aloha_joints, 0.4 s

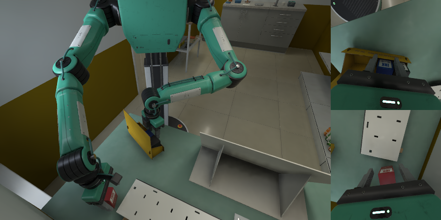R joints 71 14 -81 33 -90 71 -67, 801 -184 73, 3 23 -97, 99 -13 0, 76. L joints 62 14 -88 91 62 -85 -157, 525 -35 63, 1 -1 -100, 82 58 0, 49. Torso joints 782. Base. Camera 1039 -8 672, -74 5 -67, 7 100 -1
[1.085, 0.236, -1.530, 1.581, 1.082, -1.484, -2.746, 0.45, 1.244, 0.248, -1.421, 0.574, -1.577, 1.241, -1.177, 0.69, 0.782, 0.000, 0.000, 0.000]

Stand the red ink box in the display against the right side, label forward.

[1.100, 0.256, -1.519, 1.626, 1.098, -1.510, -2.731, 0.48, 1.244, 0.249, -1.422, 0.577, -1.577, 1.241, -1.175, 0.69, 0.782, 0.000, 0.000, 0.000]
